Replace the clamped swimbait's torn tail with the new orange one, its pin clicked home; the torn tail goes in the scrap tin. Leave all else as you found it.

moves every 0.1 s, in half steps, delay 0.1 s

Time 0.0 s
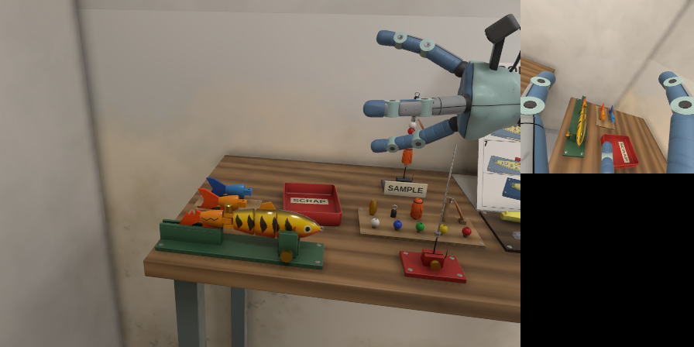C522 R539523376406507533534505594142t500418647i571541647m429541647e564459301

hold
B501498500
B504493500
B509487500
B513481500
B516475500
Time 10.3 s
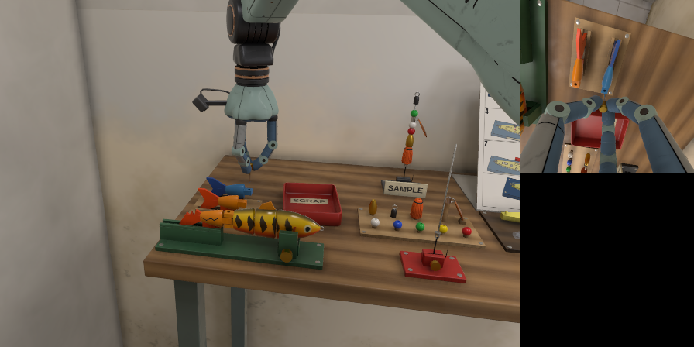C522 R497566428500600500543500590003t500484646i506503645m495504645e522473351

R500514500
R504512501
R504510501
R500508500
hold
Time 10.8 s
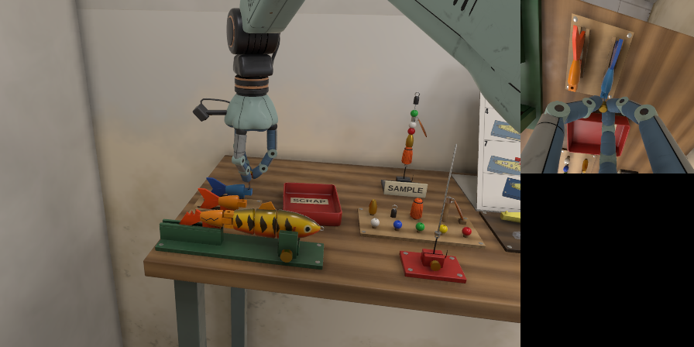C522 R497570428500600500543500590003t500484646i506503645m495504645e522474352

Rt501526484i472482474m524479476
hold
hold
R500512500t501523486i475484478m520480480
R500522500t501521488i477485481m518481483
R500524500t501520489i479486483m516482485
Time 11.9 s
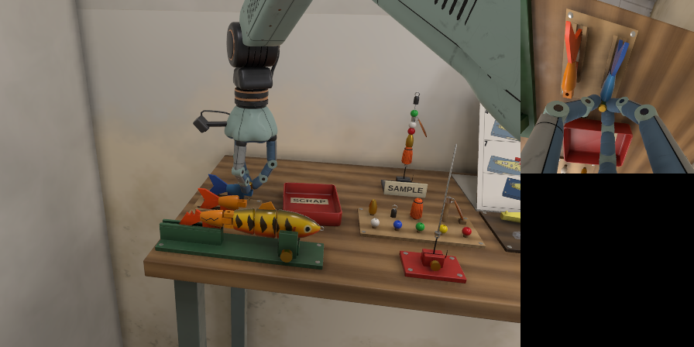C522 R497575428500600500543500590008t500480647i507504645m494505646e522476353

Rt500493499i512507500m487506500
Rt500494500i511506501
Rt500499501i508505501m491504501
Rt500504501
hold
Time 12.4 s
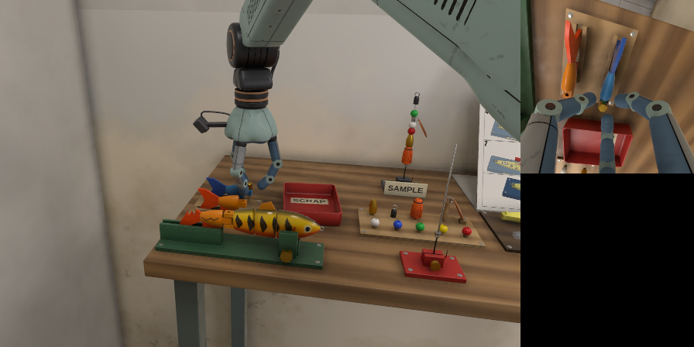C522 R497575428500600500543500590027t500477647i518510646m482510646e522476353

hold
hold
hold
R500472500
R497444496500502500500
R488438480499512508500
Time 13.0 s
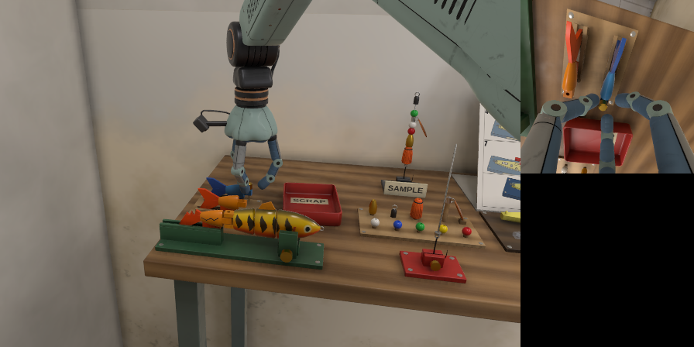C522 R497571428500600500543500590026t500479647i519510646m481511647e522473351

R479450461496522516500
R474468450495530520500
R471488448495532522500
R471498448495530522500
R471500448495530522500
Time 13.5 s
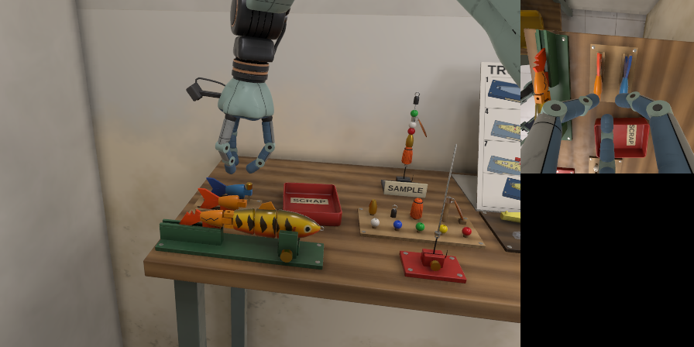C522 R489562415482598499564512576026t500479647i519510646m481510647e524459343

R471500448493532523500
R473500448493532521500
R473500448495530522500
R471500446495530522500
R471500446495530522500
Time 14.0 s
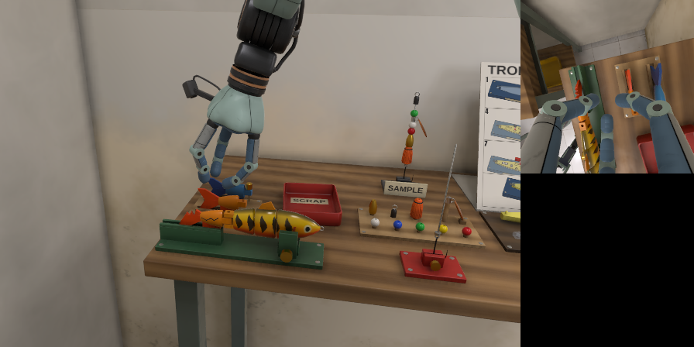C522 R482562402465593502578528556026t500479647i519510646m481510647e526450334

R471500448495530522500
R477502459496526518500
R484502470496518514500
R490500483497510508500
hold
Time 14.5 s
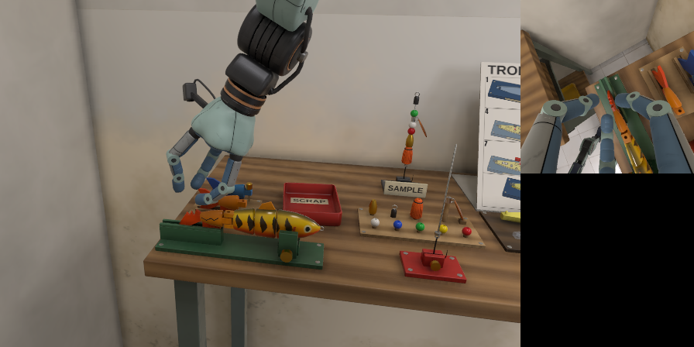C522 R475562391451587509583543536026t500479647i519510646m481510647e526445329

R500500500
hold
R500504500
R500518500
R500532502502498500500
R500536502
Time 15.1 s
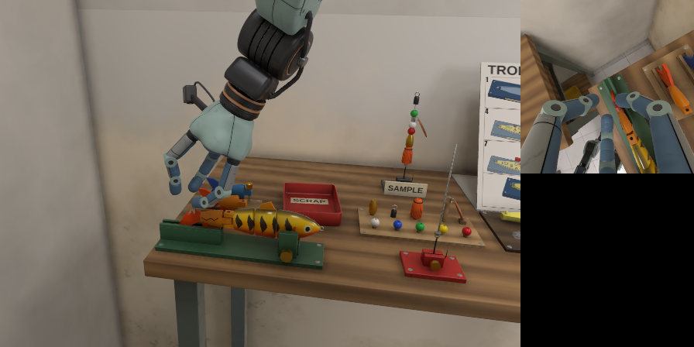C522 R475564391451587509583543536026t500479647i519510646m481510647e525447331

R500534500
R500530500
R502528500
R502516500
R500506500
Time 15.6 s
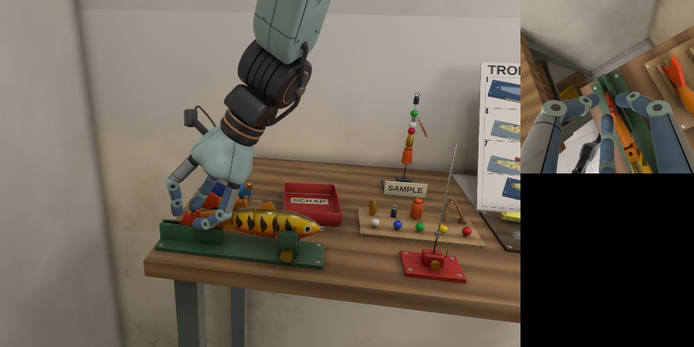C522 R475573391451587509582543537026t500479647i519510646m481510647e524451334

hold
Rt500506500i496498501m504498500
hold
Rt500506500i496498500m505498500
Rt500506500i494497500m505497500
